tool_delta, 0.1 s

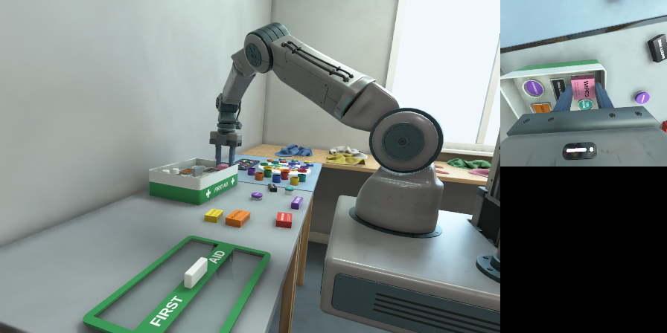R -83 213 1037, 0 100 -1, 93 0 -37, 41. Base. Camera 1097, 1 20 98, 100 -6 0

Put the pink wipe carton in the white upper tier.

R500500507500500500498 B500500500
